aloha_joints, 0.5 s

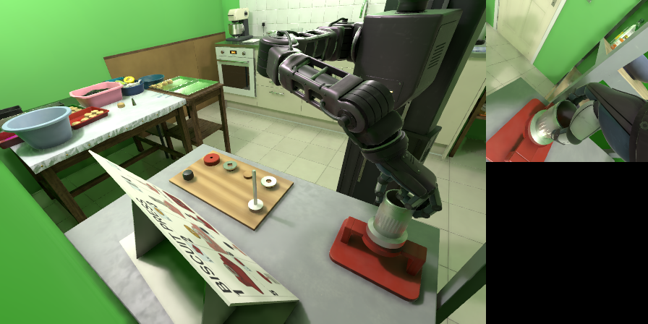R joints 93 0 -99 82 115 -50 -35, 402 206 1005, -1 0 -100, -31 95 0, 45, tips 13 10 105, 20 68 105, 5 68 105, -8 35 47, -18 35 43. Torso joints 696. Base. Camera 789 268 1327, -47 -66 -58, -78 62 -7
[1.623, 0.001, -1.725, 1.438, 2.007, -0.865, -0.608, 0.56, 0.013, 0.010, 0.105, 0.020, 0.068, 0.105, 0.005, 0.068, 0.105, -0.008, 0.035, 0.047, -0.018, 0.035, 0.043, 0.696, 0.000, 0.000, 0.000]

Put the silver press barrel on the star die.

[1.681, 0.018, -1.796, 1.526, 1.917, -0.736, -0.367, 0.37, 0.014, 0.031, 0.101, 0.019, 0.056, 0.104, 0.005, 0.056, 0.102, -0.008, 0.035, 0.047, -0.018, 0.035, 0.043, 0.696, 0.000, 0.000, 0.000]
